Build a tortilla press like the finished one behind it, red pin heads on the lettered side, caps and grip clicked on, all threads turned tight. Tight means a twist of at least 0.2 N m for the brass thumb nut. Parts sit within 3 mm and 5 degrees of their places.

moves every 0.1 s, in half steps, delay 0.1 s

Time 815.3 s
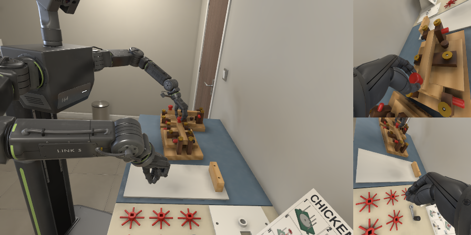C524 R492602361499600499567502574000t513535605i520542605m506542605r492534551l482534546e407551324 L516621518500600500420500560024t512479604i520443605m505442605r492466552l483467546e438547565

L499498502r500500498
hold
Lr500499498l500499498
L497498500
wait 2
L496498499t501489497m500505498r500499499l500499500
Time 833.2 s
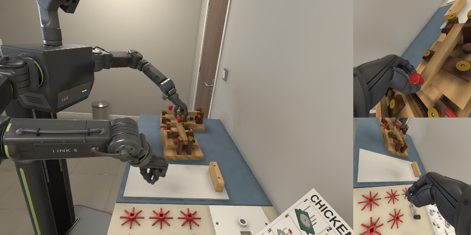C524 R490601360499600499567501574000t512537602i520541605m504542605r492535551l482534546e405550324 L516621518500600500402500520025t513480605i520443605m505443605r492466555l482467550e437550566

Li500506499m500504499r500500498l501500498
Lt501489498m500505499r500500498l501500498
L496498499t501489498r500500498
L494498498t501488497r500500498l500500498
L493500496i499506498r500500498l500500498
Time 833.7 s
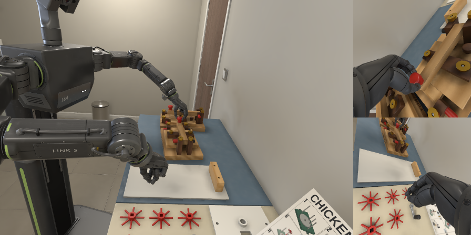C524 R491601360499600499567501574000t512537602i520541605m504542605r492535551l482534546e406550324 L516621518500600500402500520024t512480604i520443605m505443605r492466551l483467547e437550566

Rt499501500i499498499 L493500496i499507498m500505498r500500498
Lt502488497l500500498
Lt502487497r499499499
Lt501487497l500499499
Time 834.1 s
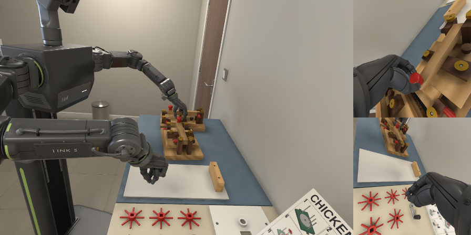C524 R491601360499600499567501574000t512537602i520541605m504542605r492535551l482534546e405550324 L515621518500600500402500520024t513479604i520443605m505443605r492467549l482467544e436550566

Lr500499499
Lt501486497r500499499
Li499508498m500505498r500499499l500499499
Rt500501500
Lt501489498i499506499m500504499
Lt500496500i499502500m500501500
Lt500501500i500499500m500499500l500501501
Lt500501500i500499500m500499500
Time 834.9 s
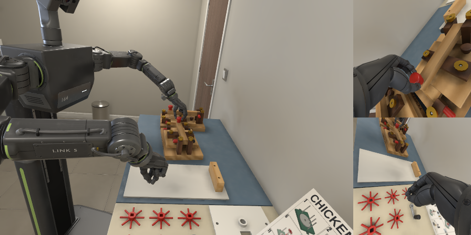C524 R490601360499600499567501574000t512537603i520541605m504542606r492535551l482534546e405550324 L515621518500600500402500520024t513480605i520443606m505443605r492465547l482465543e436550566

L497500500500502500500t500502500i500498500m500498500
Lt500502500i500498500m500498500
L497498500500500500500t500505500i500495500m500494500r500500501l501500501
Lt500507500i500492500m500492500l500500502
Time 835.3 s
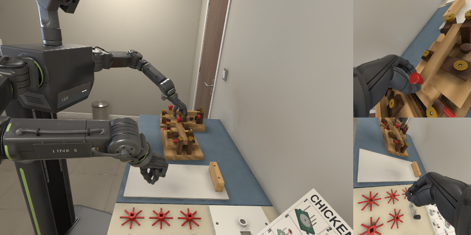C524 R491601360499600499567501574000t512537603i520541605m504542606r492535551l482534546e405550324 L515621518500600500402500520029t513482605i520440606m505441605r492465547l482466543e436551566

Lr500501505l500501502
Lr500501504l501502503
Ll501501504
Lr500500502
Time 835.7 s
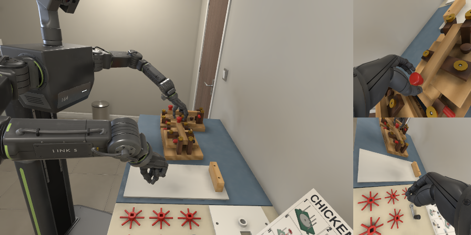C524 R490601360499600499567501574000t512537603i520541605m504542606r492535551l482534546e405550324 L515621518500600500402500520043t513488605i520433606m505433605r492466551l482467546e436550566

Ll500500502
Rt500498501i500501501m500501500l501500501 L497490500t500503500i500497500m500497500r500500502
Rt499486502i503512502m500513501r500500501 L496472499l500500501
Rt499474501i501523501m500524501r500498503l500499503 L479450501m500497500r500500502
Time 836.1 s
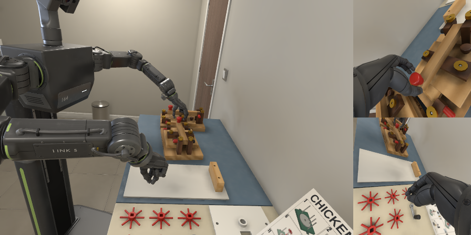C524 R491601360499600499567501574000t512536603i520543606m504543606r492535551l482534546e405550324 L515620518500600500402500520046t513490605i520431606m505431605r492466554l482468549e436550566

Rt500473500i499524499m501525500l500499503 L449432505
Ri499519498m501518499r500499503l500500503 L417422507
Rt501491500i499510498 L394418509
Rt500497500 L384420509
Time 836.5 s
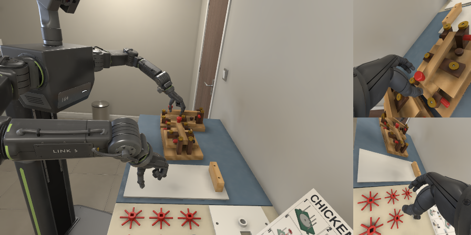C524 R491601360499600499567501574048t512509604i521569606m505570606r492533555l482533550e405550324 L507610519500600500402500520049t513491605i520430606m505429605r492466555l482467550e429548570

L387428508
L401438507e405496515
Rt501501501m500499500 L418448505e418502508
L438462503
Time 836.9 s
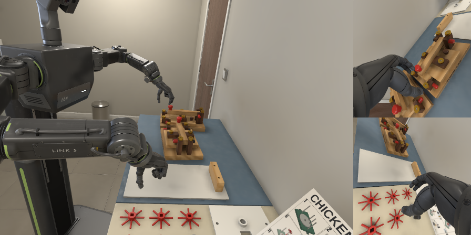C524 R490601360499600499567501574051t512507604i520570605m505572606r492534555l482533550e406551324 L490598520501600500402501520049t513491605i520430606m505429605r492466555l482467550e412546574

L456472503
L473484501
L484490500
hold
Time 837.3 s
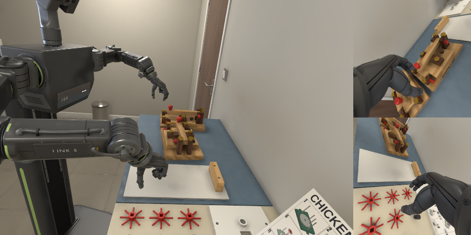C524 R490601360499600499567501574050t513508605i520570605m505571606r492534555l482533550e406551324 L483594521500600500402500520049t513491605i520430606m505429605r492466555l482467550e403547575

hold
hold
hold
hold
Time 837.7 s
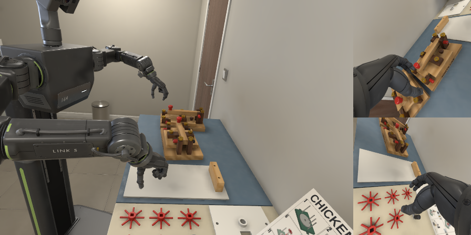C524 R491601360499600499567501574050t513508605i520570605m505571606r492534555l482533550e406551324 L482593521500600500402500520049t513491605i520430606m505429605r492466555l482467550e402547575

hold
hold
hold
hold
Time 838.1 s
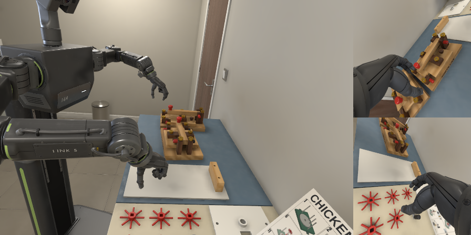C524 R490601360499600499567501574050t513508605i520570605m505571606r492534555l482533550e406551324 L482593521500600500402500520049t513491605i520430606m505429605r492466555l482467550e402547575

done
